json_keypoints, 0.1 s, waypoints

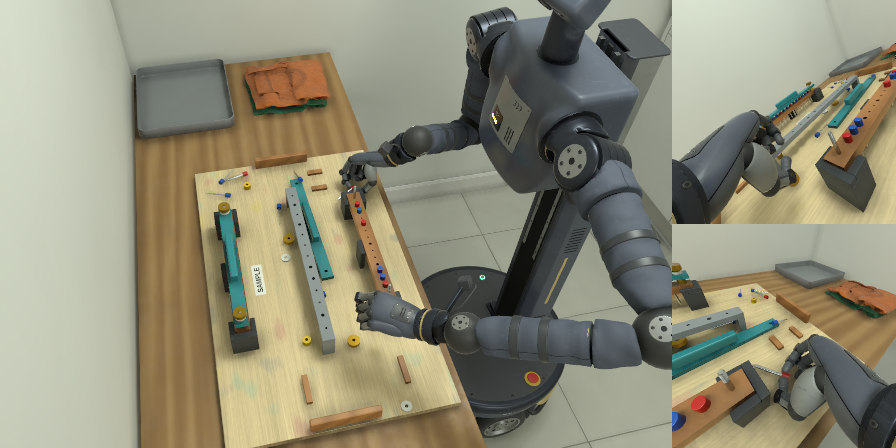R 413 -149 33, 42 27 -87, 55 -84 0, 0, tips 17 34 106, 19 56 108, 6 44 64, -9 41 57, -21 40 52. L 482 261 103, 31 -44 -84, -74 45 -51, 9, tips 17 -30 107, 18 -64 108, 6 -43 74, -10 -40 66, -21 -40 59. Base. Camera 721 911 1143, -16 -65 -75, -97 23 1
{"right": {"points": [362.1, -181.6, 137.2, 407.0, -140.4, 33.4, 418.2, -157.5, 33.5], "thumb": [17.4, 34.4, 106.0], "index": [18.5, 55.8, 108.2], "middle": [6.4, 43.9, 64.1], "ring": [-9.5, 41.2, 57.1], "little": [-21.3, 40.1, 52.1]}, "left": {"points": [444.8, 313.9, 203.7, 471.6, 267.9, 95.2, 493.0, 254.8, 109.9], "thumb": [17.5, -29.8, 106.8], "index": [17.6, -64.2, 107.9], "middle": [6.1, -43.4, 73.9], "ring": [-9.7, -40.4, 66.0], "little": [-21.5, -39.5, 59.4]}, "base": [0.0, 0.0, 0.000]}

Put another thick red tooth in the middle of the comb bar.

{"right": {"points": [362.3, -181.6, 136.1, 407.2, -140.4, 32.2, 418.4, -157.4, 32.3], "thumb": [18.1, 38.3, 103.9], "index": [19.7, 50.1, 105.1], "middle": [6.3, 43.8, 64.0], "ring": [-9.6, 40.9, 57.5], "little": [-20.9, 40.2, 52.0]}, "left": {"points": [444.8, 313.9, 203.8, 471.7, 267.7, 95.3, 492.9, 254.8, 109.9], "thumb": [17.4, -29.9, 106.8], "index": [17.6, -63.9, 107.8], "middle": [5.8, -43.5, 74.0], "ring": [-9.7, -40.3, 65.9], "little": [-21.3, -39.6, 59.5]}, "base": [0.0, 0.0, -0.001]}
